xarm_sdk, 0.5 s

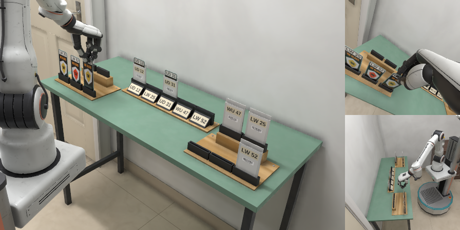R 643 193 177, 7 -2 -100, 94 -32 8, 0, tips 22 58 176, 36 73 178, 11 74 177, -14 57 87, -29 54 77. Base. Camera -580 -690 770, 81 32 -50, 39 -92 5
arm.set_servo_cartesian([643.0, 192.8, 177.4, 175.7, 0.0, 71.4])
arm.set_gripper_position(0)
arm.move_thumb(21.5, 57.9, 176.1)
arm.move_index(36.4, 73.2, 177.7)
arm.move_middle(11.0, 73.7, 177.3)
arm.move_ring(-13.7, 56.9, 86.7)
arm.move_little(-29.0, 53.7, 77.2)
base.move(0.0, 0.0, 0.0)

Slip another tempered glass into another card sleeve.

arm.set_servo_cartesian([642.4, 192.4, 206.0, 175.8, 0.0, 71.3])
arm.move_thumb(25.9, 96.1, 158.1)
arm.move_index(29.1, 54.3, 169.0)
arm.move_middle(6.8, 54.6, 166.3)
arm.move_ring(-14.0, 57.2, 86.7)
arm.move_little(-28.1, 53.6, 76.9)
base.move(0.0, -0.1, 0.0)
